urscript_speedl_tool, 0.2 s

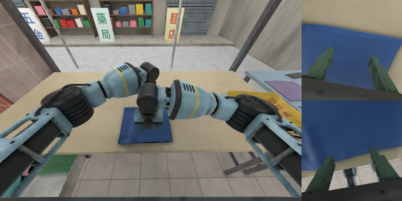R -9 437 247, 0 100 0, 100 0 -1, 62. L -6 438 416, 1 100 4, 100 -1 -1, 62. Base. Head 0 45. Camera 1318, 0 71 71, 100 0 0

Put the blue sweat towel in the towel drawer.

speedl(in_tool([0.000, 0.000, 0.000, 0.00, 0.00, 0.00]), a=5) # right
rq_move(111) # right
speedl(in_tool([0.000, 0.000, 0.000, 0.00, 0.00, 0.00]), a=5) # left
rq_move(112) # left
set_base([-0.001, 0.003, 0.00])
set_head([0.00, 0.00])
